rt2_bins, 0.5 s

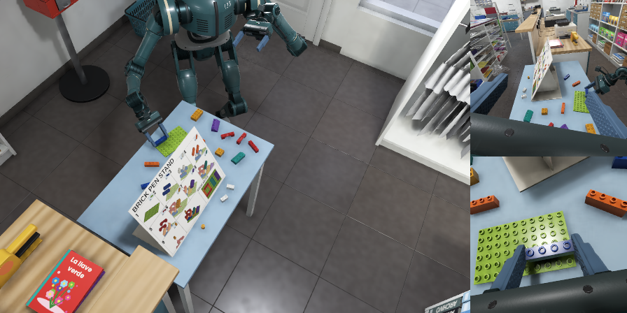R 535 -393 35, 65 31 -70, 42 -91 0, 63. L 447 32 402, 63 -75 -20, -77 -56 -31, 110. Base. Camera 1553 -474 1447, -49 22 -84, 34 94 5

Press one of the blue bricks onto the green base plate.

0 128 128 123 128 128 128 129 128 128 128 128 128 128 0 128 128 128
